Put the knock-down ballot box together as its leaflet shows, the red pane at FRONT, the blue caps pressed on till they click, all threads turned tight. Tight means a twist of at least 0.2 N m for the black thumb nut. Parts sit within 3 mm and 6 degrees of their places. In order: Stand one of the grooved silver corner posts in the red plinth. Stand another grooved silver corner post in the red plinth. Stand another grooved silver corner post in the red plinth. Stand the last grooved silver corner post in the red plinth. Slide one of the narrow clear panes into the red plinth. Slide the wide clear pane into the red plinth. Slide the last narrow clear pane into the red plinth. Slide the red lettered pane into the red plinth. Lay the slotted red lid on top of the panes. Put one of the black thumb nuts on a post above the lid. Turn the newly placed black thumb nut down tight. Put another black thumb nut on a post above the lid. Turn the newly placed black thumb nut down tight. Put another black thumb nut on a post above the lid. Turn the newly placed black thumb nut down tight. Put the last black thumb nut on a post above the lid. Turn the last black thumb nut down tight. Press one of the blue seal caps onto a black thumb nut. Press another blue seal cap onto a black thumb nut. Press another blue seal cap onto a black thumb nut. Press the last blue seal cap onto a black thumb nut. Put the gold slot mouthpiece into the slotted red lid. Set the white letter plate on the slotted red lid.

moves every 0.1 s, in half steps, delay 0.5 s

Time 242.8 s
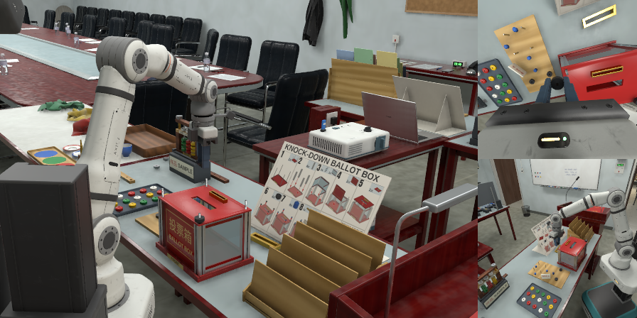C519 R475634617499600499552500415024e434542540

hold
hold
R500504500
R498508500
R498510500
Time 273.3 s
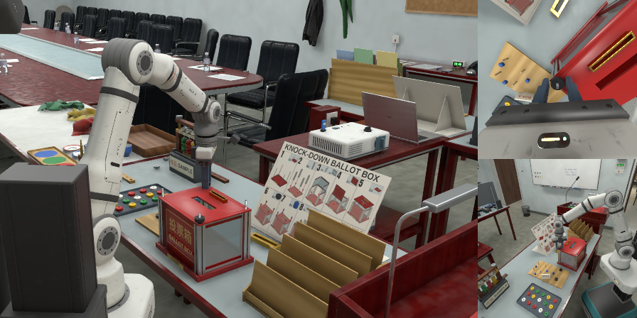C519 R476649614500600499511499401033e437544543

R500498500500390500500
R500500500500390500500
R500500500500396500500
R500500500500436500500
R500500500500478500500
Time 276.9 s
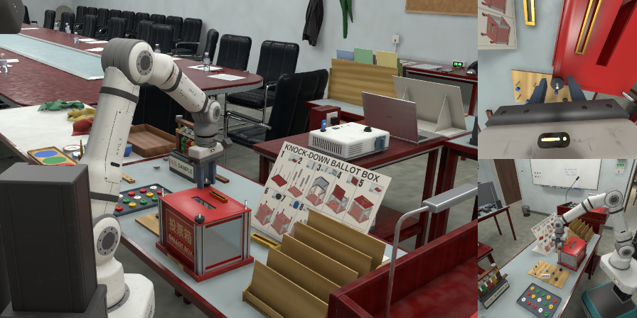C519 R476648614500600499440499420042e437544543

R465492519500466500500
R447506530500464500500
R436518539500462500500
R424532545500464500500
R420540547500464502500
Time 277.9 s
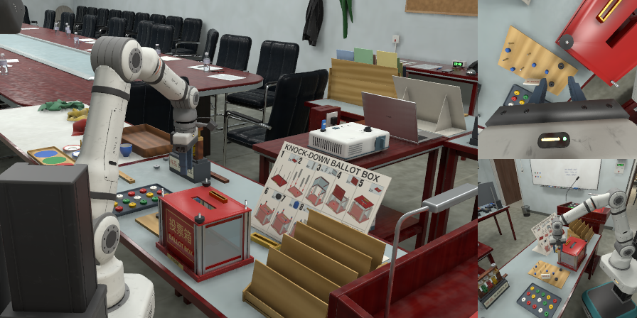C519 R456643626500600499487499401042e430544546

R465562519500462500500
R473568515502464500500
R480572511502464500500
R488572506500468500500
R492564504500474500500
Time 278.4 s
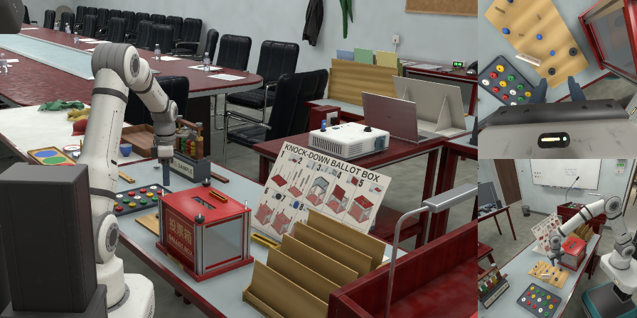C519 R441658635500600499522499402042e426549558

R498538500500486502500
hold
hold
hold
R500512502
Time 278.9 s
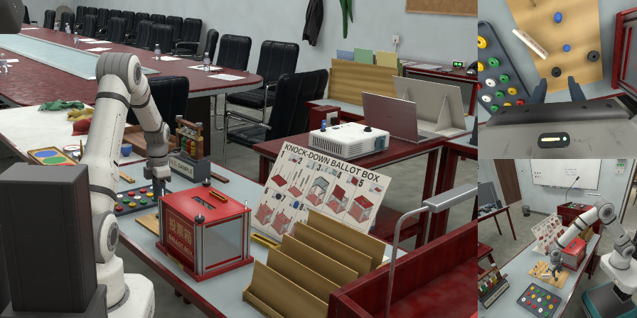C519 R436676637500600499551499414042e426556568

R500524502
R500532502
R500532502
R500530502502500498500
R500528502
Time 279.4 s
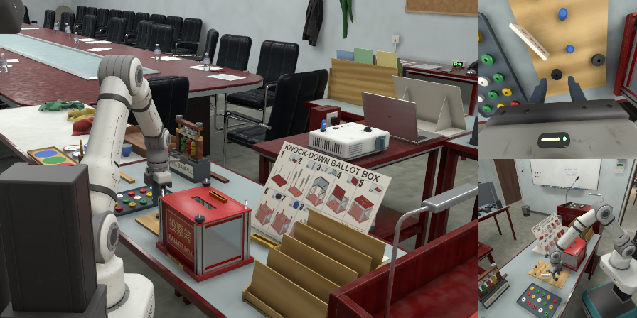C519 R436679637499600499552499415042e426557570

R500516500
hold
hold
hold
R500500500500502500460
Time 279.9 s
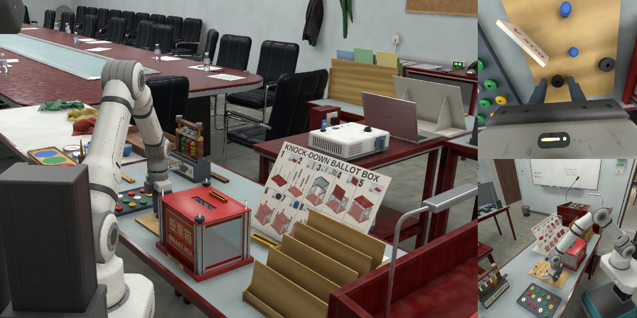C519 R436687638500600499552499415042e426561574

R500500500500502500460
R500500500500500500460
R500500500500500500460
hold
hold
R500494500
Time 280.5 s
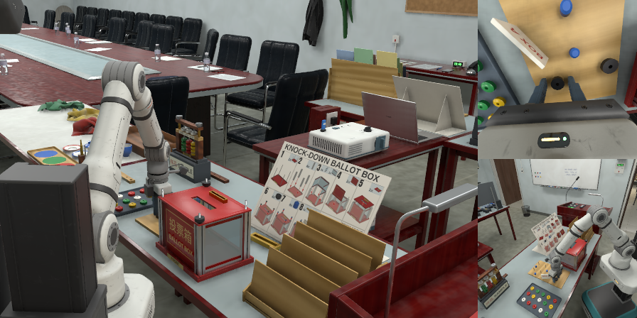C519 R436688638500600500551500414042e427561574

R500470500
R500440500500498500500
R502414498500486500500
R504402494500476500500
R510402490500468500500
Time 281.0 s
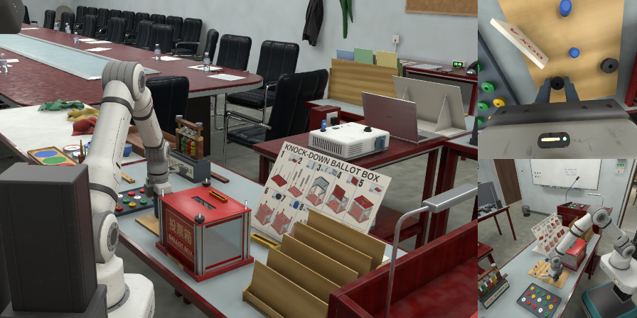C519 R436688638500600500551499414026e427561574

R515408485498464500500
R523416479498464500500
R529424473500464500500
R537430464500464500500
R542438460498464500500
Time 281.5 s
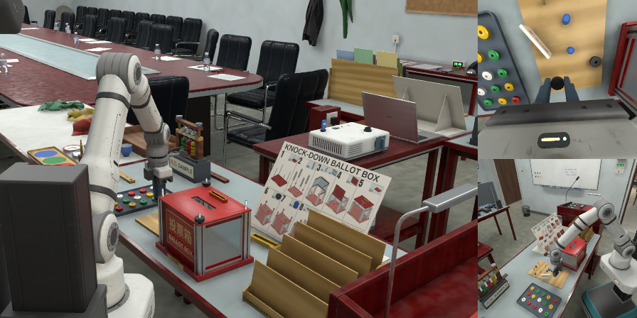C519 R437668637500600500562500421026e425552562

R550446456498464500500
R556452450500464500500
R562458441500464500500
R567464435498464498500
R573472433498464498500
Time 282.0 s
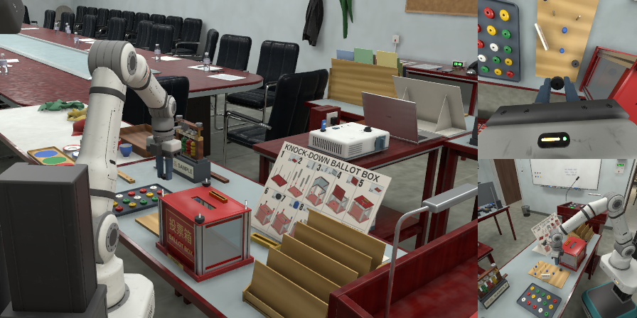C519 R444647630500600500585500447026e427544548

R577480431500466500500
R579488429500470500500
R579492429498474498500
R577494427498476498500
R579496427500476498500
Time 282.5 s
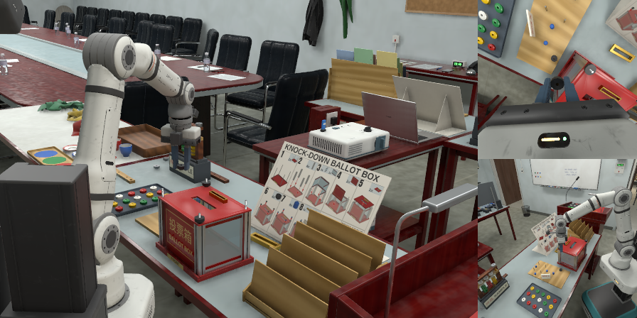C519 R461635615500600500598500478026e429540534

R579500427500474498500
R579502429498472498500
R575506433498468498500
R568512439498464498500
R552518452500464500500
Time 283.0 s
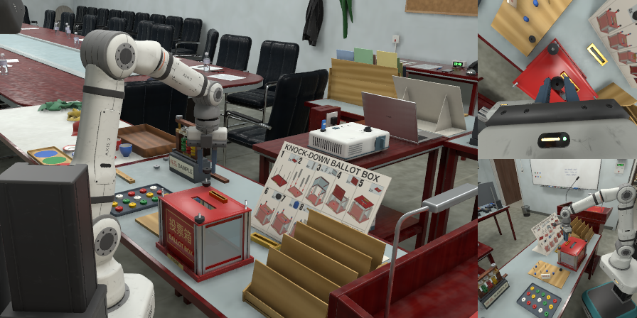C519 R482632596499600500600501505026e431538526

R539522466500468500500
R523530479498472498500
R512534490498476498500
R504522498500486500500
hold
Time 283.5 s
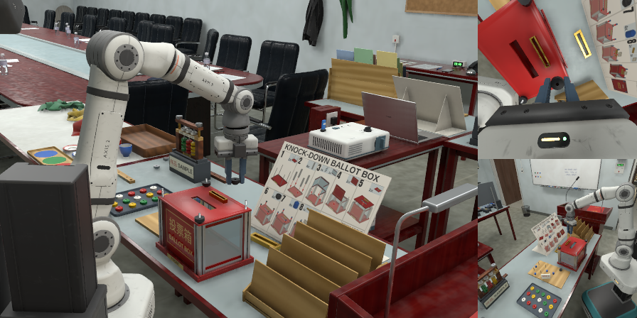C519 R501633578499600500594501534026e436538523

R500500500
hold
hold
R500504500
R500510502
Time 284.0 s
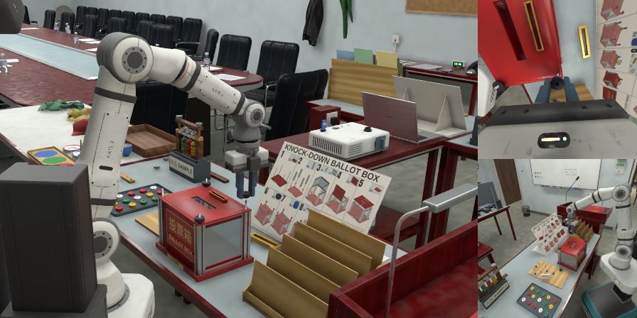C519 R506640574499600499585501552026e440539524

R500512502
R500508500
R500508500
R500508500
R500506500
hold
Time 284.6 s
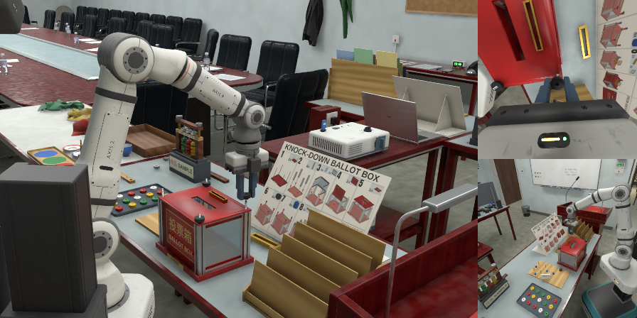C519 R506641574499600500585501552026e440540525

hold
hold
R500508500
R500518500
R500520500
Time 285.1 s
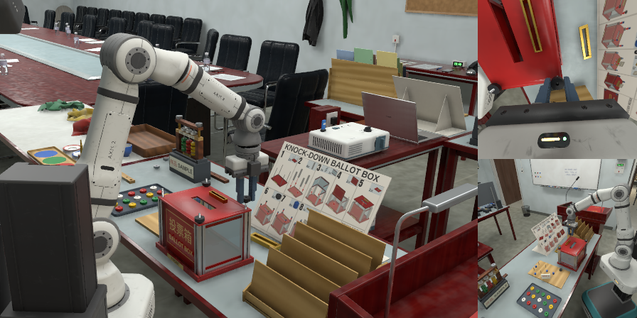C519 R506643574499600500585501552026e441540525

R500516500500508500500
R500510500500546500500
R500504500500588500500
R500500500500608500500
R500502500500610500500
R500502500500612500500
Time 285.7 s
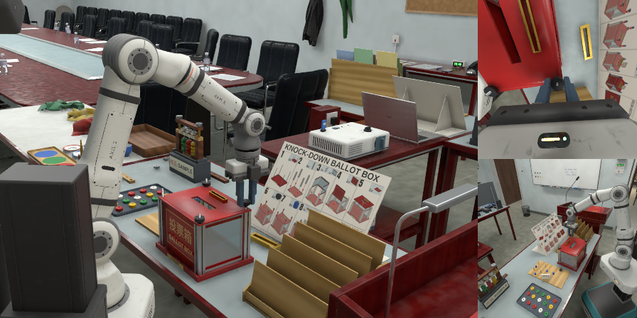C519 R506647574499600500586501551026e442540527

R500502500500612500500
R500502500500612500500
R500502500500612500500
R500502500500612500500
R500502500500612500500
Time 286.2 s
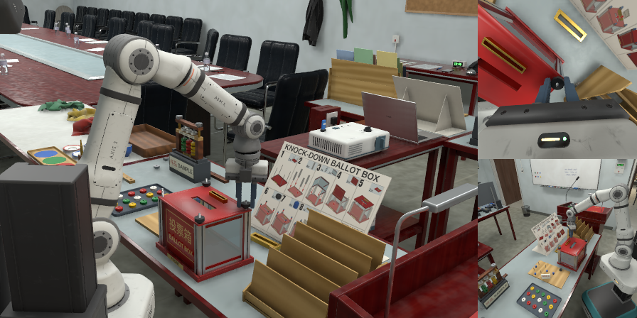C519 R506647574499600500595501470026e442540527

R500502500500612500500
R500502500500612500500
R500502500500612500500
R500502500500610500500
R500502500500610500500
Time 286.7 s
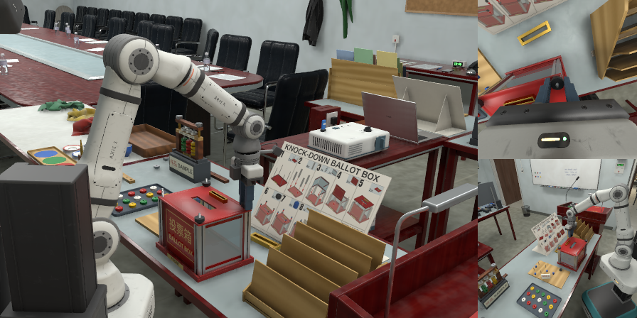C519 R506647574500600500521500402026e442540526

R500502500500612500500
R500502500500612500500
R500502500500612500500
R500502500500612500500
R500502500500608500500
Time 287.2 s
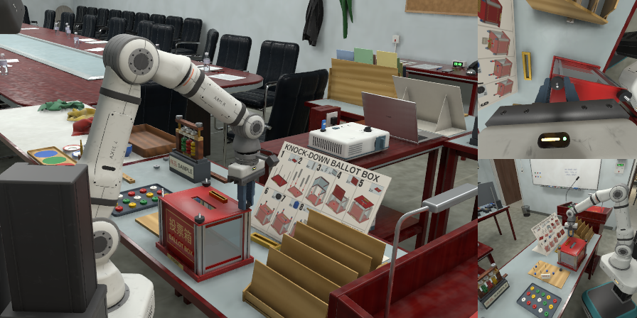C519 R506647574500600500426500432026e442540527

R500502500500590500500
R500502500500566500500
R500502500500536500500
hold
hold
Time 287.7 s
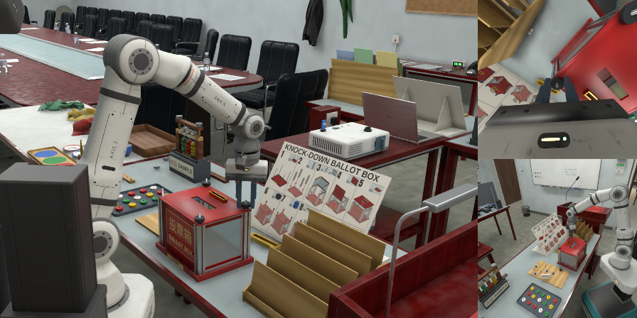C519 R506648574500600499405500530026e442540527

R500502500500454500510
R500502500500406500507
R500502500500388500500
R500500500500386500500
R500498500500388500500
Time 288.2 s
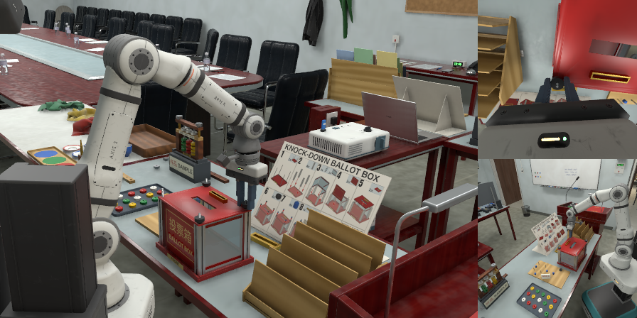C519 R506648574500600499425500566026e442540527

R500500500500388500500
R500500500500388502500
R500500500500388502500
R500500500500388500500
R500500500500388500500
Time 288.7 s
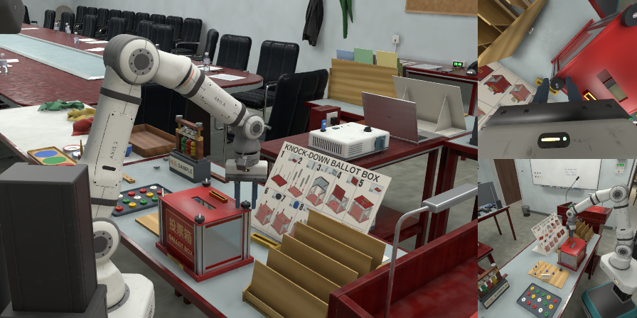C519 R506648574500600499401500486033e442540527

R500500500500388500500
R500500500500390500500
R500500500500390500500
R500500500500388500500
R500500500500388500500
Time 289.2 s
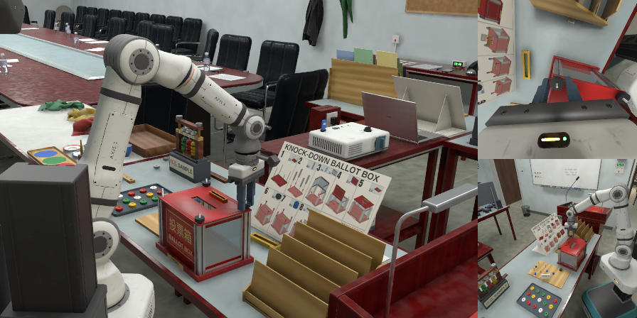C519 R506648574499600499463499407033e442540527

R500500500500388500500
R500498500500388500500
R500500500500388500500
R500500500500388500500
R500500500500390500500
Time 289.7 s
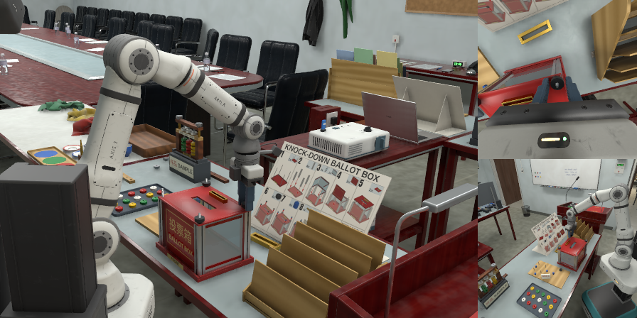C519 R506648574499600500562500421033e442540527

R500500500500390500500
R500500500500388500500
R500500500500388500500
R500500500500388500500
R500500500500388500500
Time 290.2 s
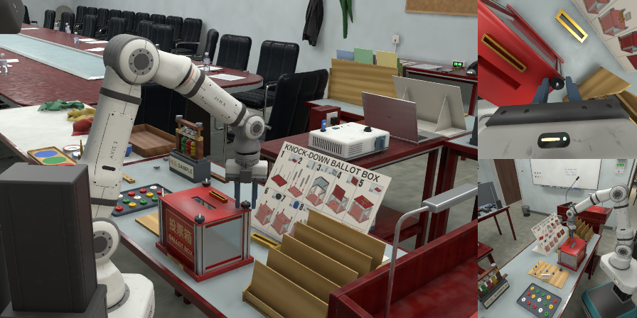C519 R506648574499600500599501514033e442540527

R500500500500388500500
R500500500502388500500
R500500500502396500500
R500500500500436500500
R500500500500478500500
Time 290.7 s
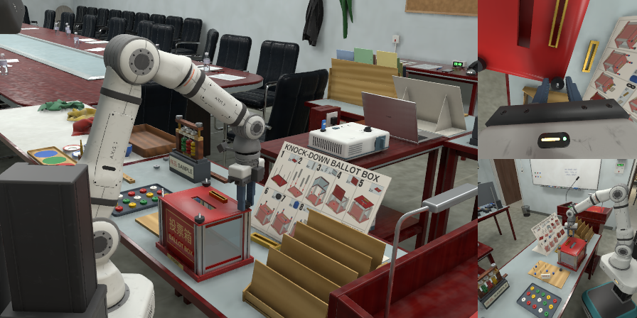C519 R506648574499600499538501593033e442540527

R500500500500496500500
hold
R500500500500508500467
R500500500500548500500
R500500500500588500500
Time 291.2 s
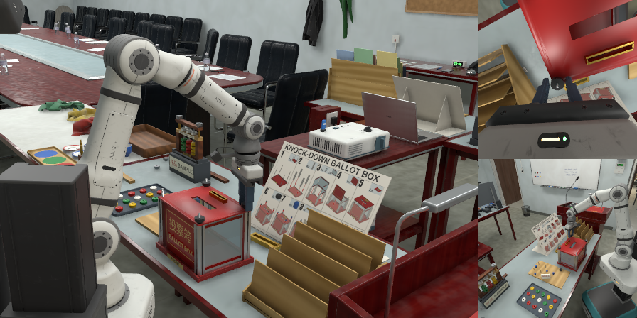C519 R506648574499600500459500591033e442540527

R500500500500608500500
R500500500500612500500
R500500500500612500500
R500500500500612500500
R500500500500612500500
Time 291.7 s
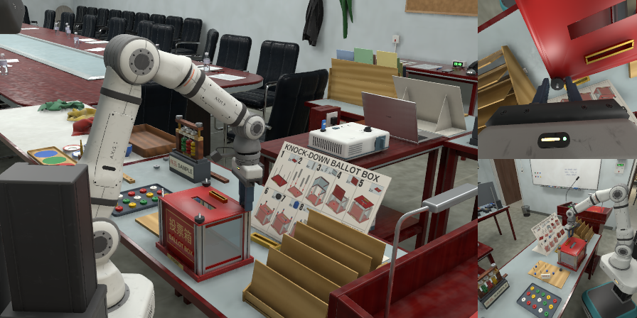C519 R506648574499600500481500598026e442540527

R500500500500612500500
R500500500500612500500
R500500500500612500500
R500500500500612500500
R500500500500612500500
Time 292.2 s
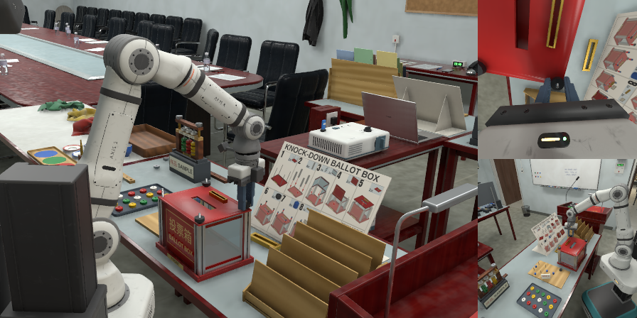C519 R506648574499600500575500566026e442540527

R500500500500612500500
R500500500500612502500
R500500500500612502500
R498500500500612500500
R498500500500612500500
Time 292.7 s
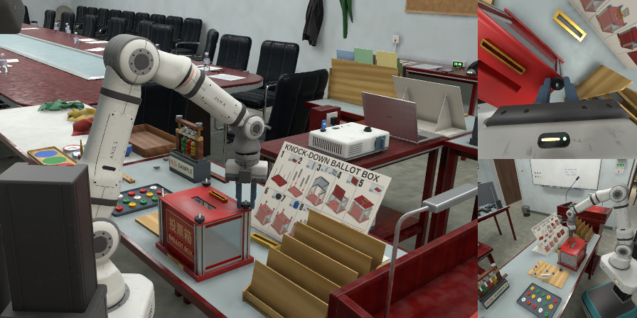C519 R506648574500600500595500468026e442540527

R498500500500612500500
R498500500500612500500
R498500500500612500500
R498500500500612500500
R498500500500612500500
